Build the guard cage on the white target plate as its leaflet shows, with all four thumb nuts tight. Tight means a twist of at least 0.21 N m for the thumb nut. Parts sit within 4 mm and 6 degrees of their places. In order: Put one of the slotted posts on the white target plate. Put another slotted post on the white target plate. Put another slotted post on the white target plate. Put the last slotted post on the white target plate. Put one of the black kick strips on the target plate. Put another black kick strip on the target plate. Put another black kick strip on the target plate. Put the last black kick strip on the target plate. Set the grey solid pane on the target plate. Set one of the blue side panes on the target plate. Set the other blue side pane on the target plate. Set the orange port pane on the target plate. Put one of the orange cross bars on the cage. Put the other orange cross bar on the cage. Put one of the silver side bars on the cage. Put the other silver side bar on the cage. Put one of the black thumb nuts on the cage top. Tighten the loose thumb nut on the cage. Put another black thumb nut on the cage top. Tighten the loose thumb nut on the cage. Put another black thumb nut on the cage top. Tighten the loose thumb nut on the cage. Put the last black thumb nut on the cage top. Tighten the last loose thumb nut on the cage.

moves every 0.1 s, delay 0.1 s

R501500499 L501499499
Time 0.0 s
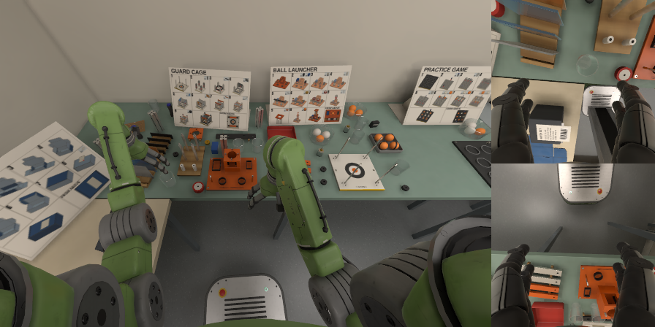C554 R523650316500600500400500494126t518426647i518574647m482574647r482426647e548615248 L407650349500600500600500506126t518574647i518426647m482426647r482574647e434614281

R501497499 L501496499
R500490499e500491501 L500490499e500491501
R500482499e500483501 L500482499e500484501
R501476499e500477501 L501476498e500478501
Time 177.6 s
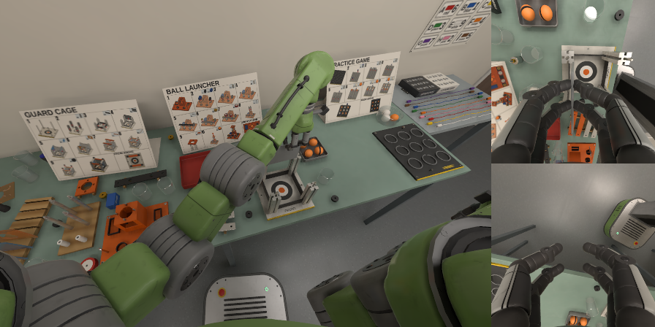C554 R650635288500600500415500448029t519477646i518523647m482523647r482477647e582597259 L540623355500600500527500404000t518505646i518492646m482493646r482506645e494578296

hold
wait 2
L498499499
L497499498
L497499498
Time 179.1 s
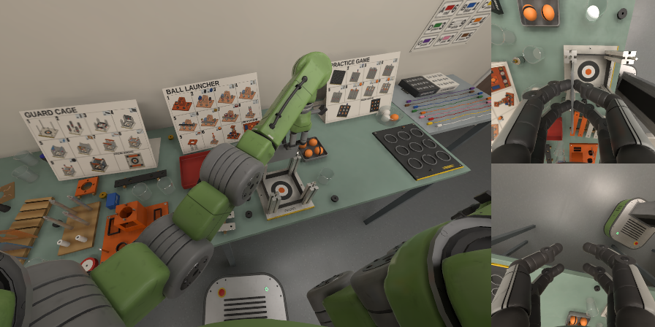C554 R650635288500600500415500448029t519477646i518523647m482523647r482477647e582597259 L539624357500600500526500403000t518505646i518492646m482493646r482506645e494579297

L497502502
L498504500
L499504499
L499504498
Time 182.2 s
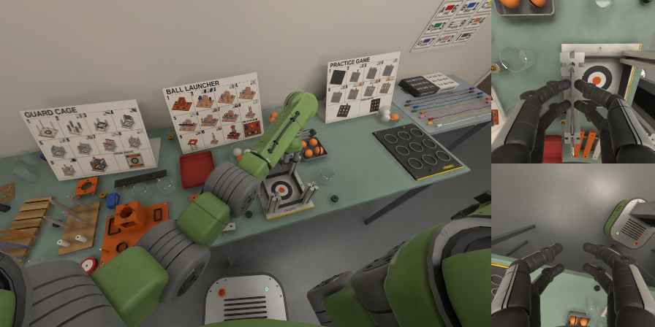C554 R650635288500600500415500448029t519477646i518523647m482523647r482477647e582597259 L539649359500600501524501403004t518509646i518489646m482489646r482509646e493594296

L497473498t500503500
L493480498
L485489497
L469490496
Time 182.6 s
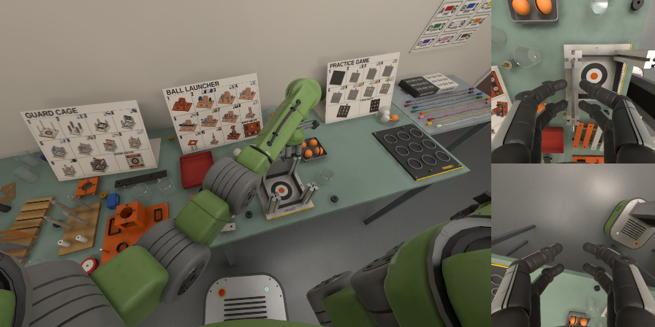C554 R650636288500600500415500448029t519477646i518523647m482523647r482477647e582597259 L538639359500600502524502403017t518516646i518483646m482484646r482517646e492590296

L453489494499501500500
L439492494
L432496494
L430499495499501500500
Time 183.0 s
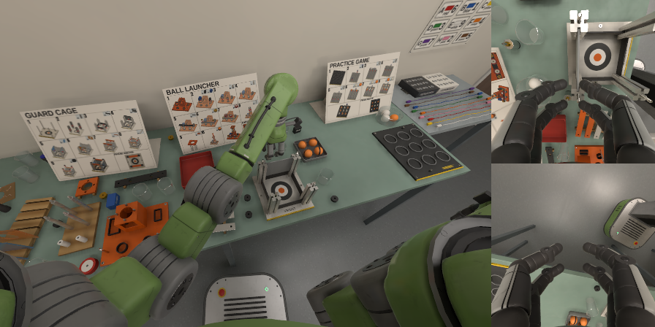C554 R650636288500600500415500448029t519477646i518523647m482523647r482477647e582597259 L523635357500600502523501403017t518516646i518483646m482484646r482517646e481593292

L431502497
L431503499499501501500
L430503499
L430504499
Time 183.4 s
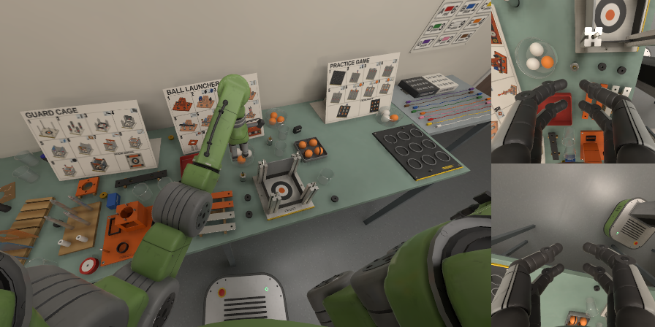C554 R650636288500600500415500448029t519477646i518523647m482523647r482477647e583597259 L490635356501600502522501402017t518516646i518483646m482484646r482517646e466597286

L430504499499501501500
Re500501500 L430503498e474498495
L430503497
L431503495
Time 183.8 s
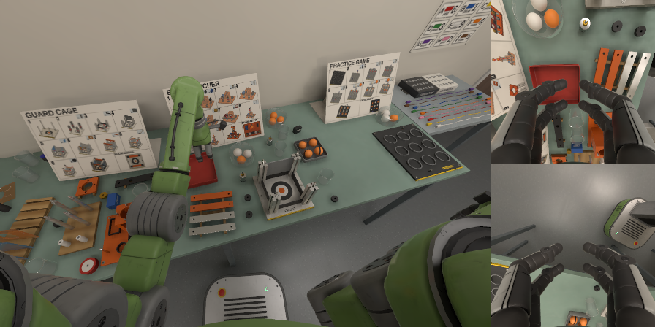C554 R650636288500600500415500448029t519477646i518523647m482523647r482477647e583598259 L460637356501600501521501402017t518516646i518483646m482484646r482517646e454599283

L431503493500501501500
L431502490
L432502487
L433502483
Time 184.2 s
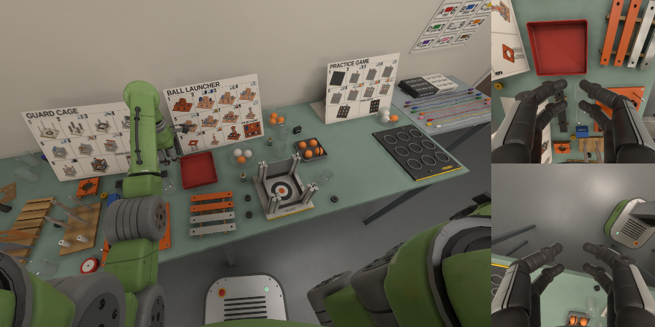C554 R650637288500600500415500448029t519477646i518523647m482523647r482477647e583598259 L430639354501600500520500402017t518516646i518483646m482484646r482517646e442600281

L435502479
L436502474500501501500
L437502471
L439502468
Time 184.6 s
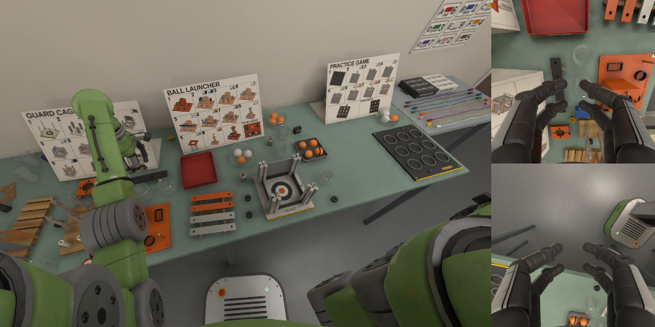C554 R650637288500600500415500448029t519477646i518523647m482523647r482477647e583598259 L402640345501600500519500402017t518516646i518483646m482484646r482517646e432601278

L441502464
L443503461
L445503459500501500500
L446502457
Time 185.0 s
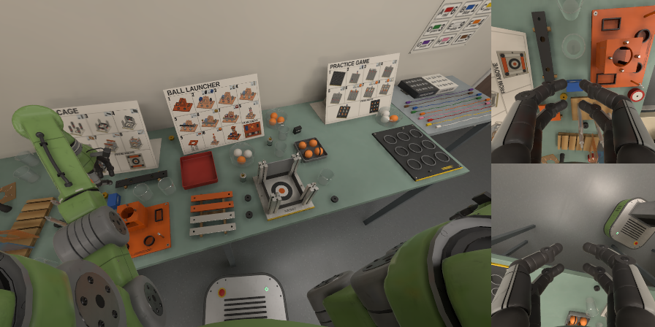C554 R650637288500600500415500448029t519477646i518523647m482523647r482477647e583598259 L376642330501600501519500402017t518516646i518483646m482484646r482517646e422603273

L448502456
L448502455
L448503455499501501500
L448503455
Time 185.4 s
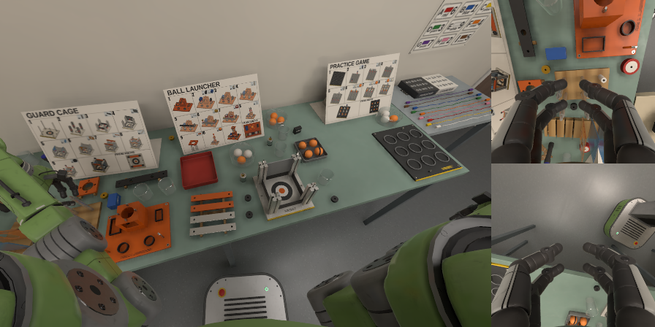C554 R650637288500600500415500448029t519477646i518523647m482523647r482477647e583598259 L356643314501600501518500402017t518516646i518483646m482484646r482517646e411603267

L448503456500501502500
L447503456
L448504457500501501500
L449505460
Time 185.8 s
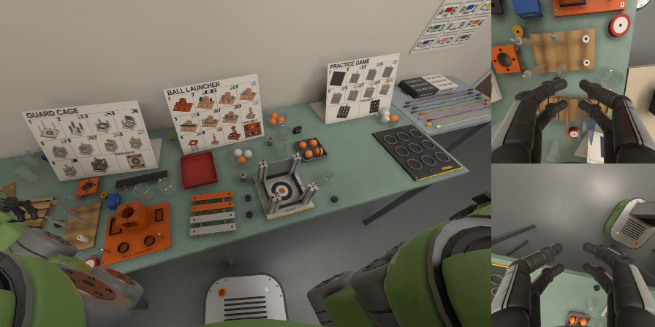C554 R650637288500600500415500448029t519477646i518523647m482523647r482477647e584598259 L333644295501600500516500401017t518516646i518483646m482484646r482517646e397602262

L452506464
L464507474
L478508485500501502500
L491504494
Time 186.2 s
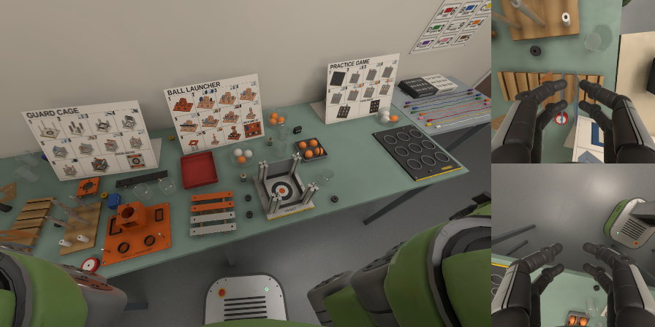C554 R650636288500600500415500448029t519477646i518523647m482523647r482477647e584598259 L311648277502600500515500401017t518516646i518483646m482484646r482517646e383597257

L499500499
hold
hold
hold
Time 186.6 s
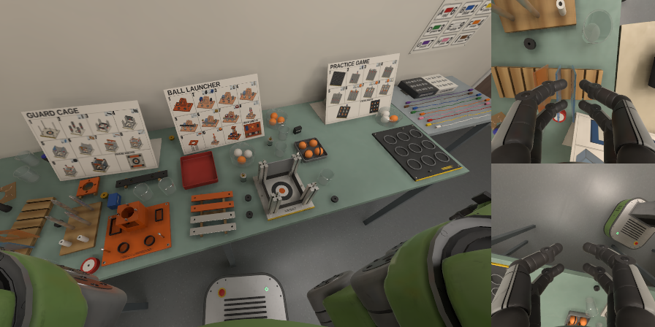C554 R650637288500600500415500448029t519477646i518523647m482523647r482477647e584598259 L308649276501600500514500401017t518516646i518483646m482484646r482517646e381597256

hold
L501500500
L502500500
hold
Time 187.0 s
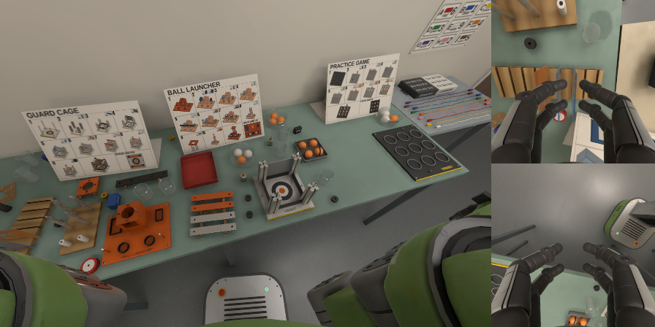C554 R650636288500600500415500448029t519477646i518523647m482523647r482477647e584598259 L308649276500600500514500401017t518516646i518483646m482484646r482517646e381598256

hold
L501499499
hold
L497500497
L491503494
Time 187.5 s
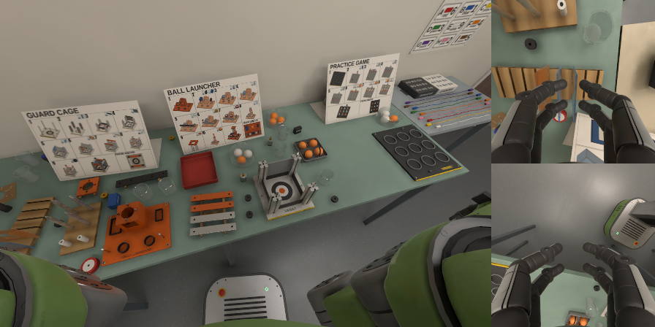C554 R650637288500600500415500448029t519477646i518523647m482523647r482477647e584598259 L308649276500600500515500401017t518516646i518483646m482484646r482517646e381598257

L489510494
L493519495
L497522497
L499517499500500501500
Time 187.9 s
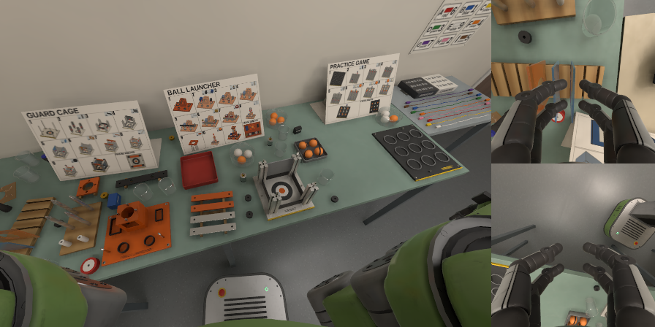C554 R650636288500600500415500448029t519477646i518523647m482523647r482477647e584598259 L304654274501600500515500401017t518516646i518483646m482484646r482517646e378597256

L500510499
hold
hold
hold
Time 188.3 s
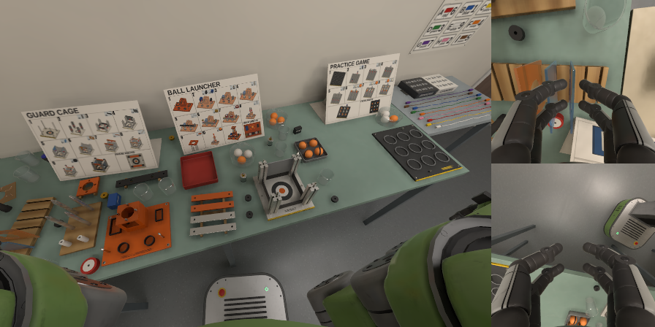C554 R650636288500600500415500448029t519477646i518523647m482523647r482477647e584598259 L304660274500600500515500401017t518516646i518483646m482484646r482517646e378598256

hold
hold
hold
hold
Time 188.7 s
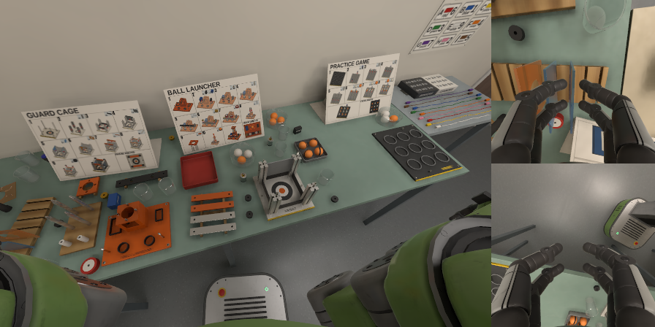C554 R650636288500600500415500448029t519477646i518523647m482523647r482477647e584598259 L304660274500600500515500401017t518516646i518483646m482484646r482517646e379599256

hold
L501499501t500495500i500504500m500504500r500496500
L501499502
L501499503i500504500m500504500
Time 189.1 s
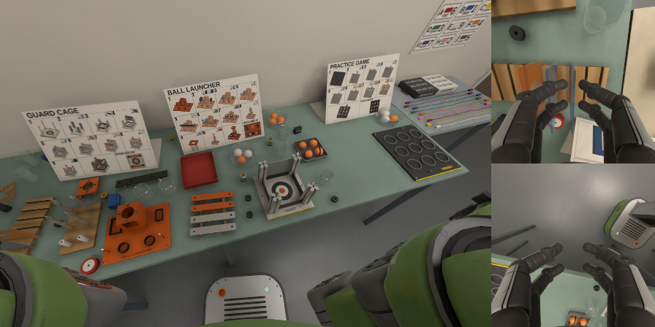C554 R650636288500600500415500448029t519477646i518523647m482523647r482477647e584598259 L304660275500600500515500401013t518514646i518485646m482485646r482515646e379599256

L501499502t500495500i500505500m500504500r500496500
L500499501m500504500
Lt500496500i500505500m500504500r500496500
Lt500495500i500505500m500505500r500496500
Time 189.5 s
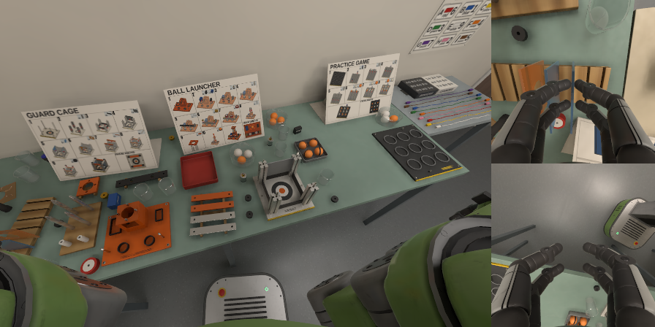C554 R650636288500600500415500448029t519477646i518523647m482523647r482477647e584598259 L304660276500600500515500401003t518508647i518490647m482490646r482511646e378598256

Lt500501500i500501500m500500501
L501499499t500501500m500499500r500496501
L501498499t500498499i500502499m500502499r500501500
L501491499t500488495i500515493m500515493r500488494
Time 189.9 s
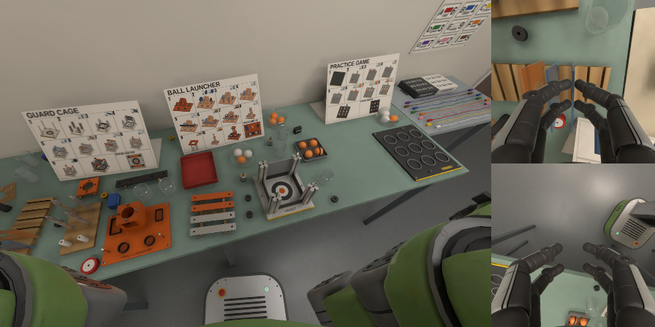C554 R650637288500600500415500448029t519477646i518523647m482523647r482477647e584598259 L304659276500600500515500401003t518509647i518490647m482490647r482509647e378598257

L501481499t500480490i500527485m500528485r500476486
L501468499t500475485i500535477m500534478r500467478
L501460499i500534478r500468479
L501467499m500532479
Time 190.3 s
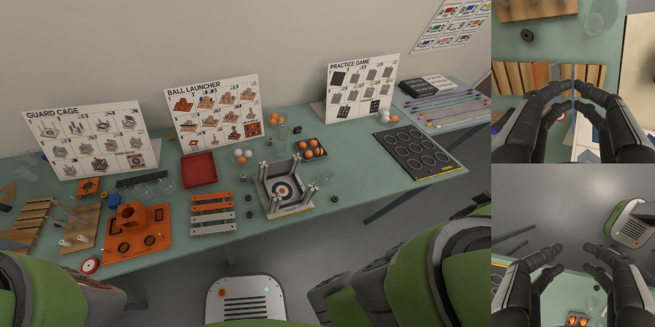C554 R650636288500600500415500448029t519477646i518523647m482523647r482477647e584598259 L304652276500600500515500401000t518506646i518492646m482493646r482507646e379595256

L502478500
L506481505500502500500r500469480
L513477512500505500500
L523470521500509499500
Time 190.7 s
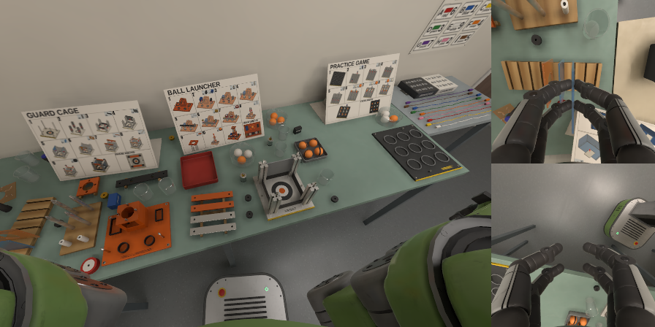C554 R650636288500600500415500448029t519477646i518523647m482523647r482477647e584598259 L305641277500600500513500401000t518506646i518493646m482493646r482507645e379590257

L532465531500512499500
L539469541500513500500
L542479546500513499500
L543488549500513499500
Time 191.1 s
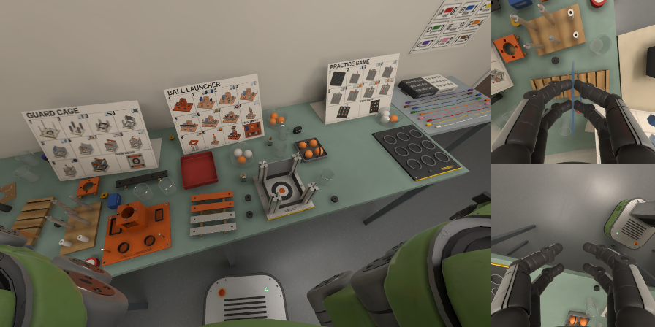C554 R650636288500600500415500448029t519477646i518523647m482523647r482477647e584598259 L317628290499600500497500400000t518506646i518493646m482493646r482507645e387587263

L543493551500513499500
L542495551500512499500
L543495551500511499500
L545495550500510499500
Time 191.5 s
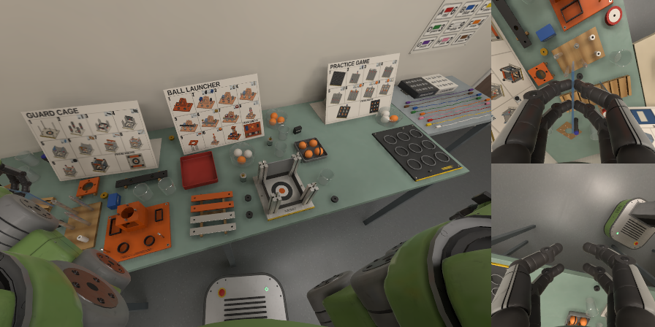C554 R650636288500600500415500448029t519477646i518523647m482523647r482477647e584598259 L338624314499600500477500403000t518506646i518493646m482493646r482507645e398585272

L545496548500509499500
L547496547500508499500
L549496545500508499500
L551496542501507499500
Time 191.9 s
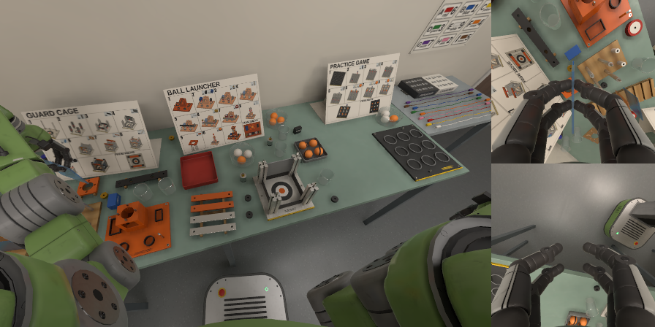C554 R650637288500600500415500448029t519477646i518523647m482523647r482477647e583598259 L358622336500600499464499407000t518506646i518492646m482493646r482507645e407583281

L552496539501507499500e523500518
L554496536501507500500e524502519
L556497533500506500500
L559497530500506499500
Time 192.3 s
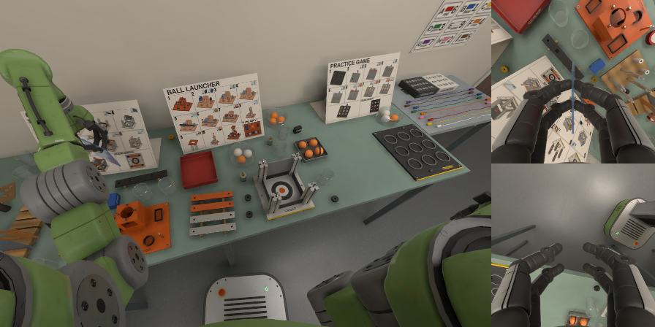C554 R650636288500600500415500448029t519477646i518523647m482523647r482477647e583598259 L381620353499600500454499411000t518506646i518492646m482493646r482507645e418582289

L560497527500506499500
L561497524501506500500e527498511
L562496521501506500500e527502510
L563497517500506499500e528501509
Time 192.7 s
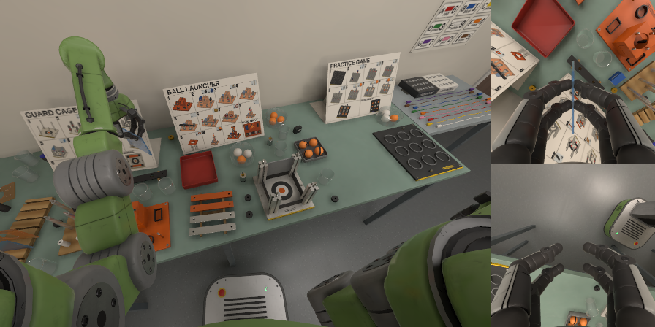C554 R650636288500600500415500448029t519477646i518523647m482523647r482477647e583598259 L408619365499600500446499416000t518506646i518492646m482493646r482507645e430580294

L564497513500505499500e528498507
L565497510500506499500e529498505
L565497507500506499500e529498504
L565497503500506499500e529500503
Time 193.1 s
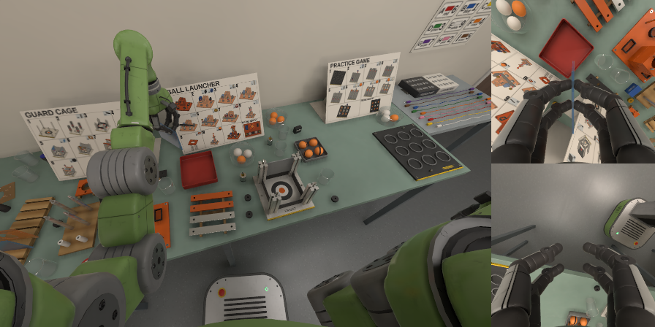C554 R650636288500600500415500448029t519477646i518523647m482523647r482477647e583598259 L436618371499600499439499421000t518506646i518492646m482493646r482507645e442580297

L565497499500506499500e529501501
L565497496500506499500e529500500
L565496493500506499500i500534477r500470481
L564497489500507499500
